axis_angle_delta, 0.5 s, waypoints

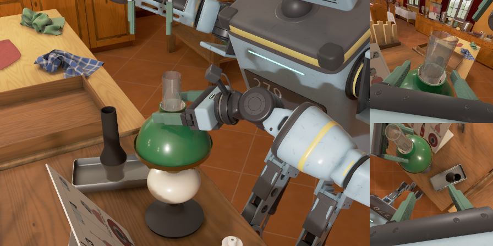R 378 -197 434, 21 22 -95, 72 -69 0, 72. L 447 -40 324, 36 -90 -26, -93 -37 0, 88. Base. Camera 960 622 825, -54 -64 -54, -77 64 0

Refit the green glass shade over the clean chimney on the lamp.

right position: 0.0 0.0 0.0
left position: -3.5 8.7 3.6; rotation: -0.82 0.31 -0.49 0.1
base: 0.0 0.0 0.0
